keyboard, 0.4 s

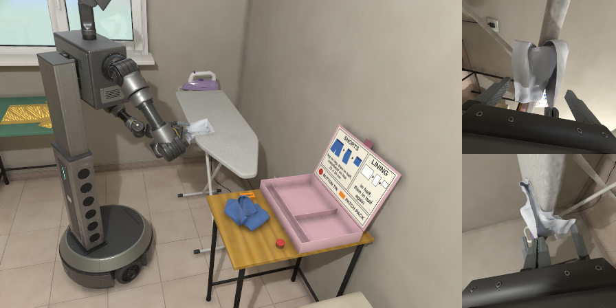R -182 947 1727, 37 18 91, -7 98 -16, 1. L -173 980 1765, 100 4 7, 4 -100 0, 110. Base. Camera 1049, 5 53 85, 100 -9 0

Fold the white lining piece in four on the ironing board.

R> x1 L> d5 r9 w1 x5
